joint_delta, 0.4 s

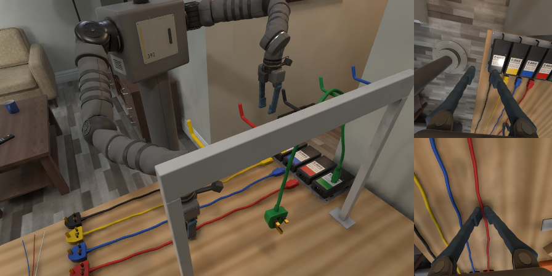R joints 52 29 -34 61 87 -123 -19, 645 -359 13, 0 0 -100, 95 -30 0, 5. L joints 100 36 -106 98 126 -95 162, 541 160 156, 0 -1 -100, 96 -28 0, 40. Camera 995 -589 659, -59 54 -60, 70 71 -5

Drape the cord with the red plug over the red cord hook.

R524537508594594409593495 L500500500501500500500500
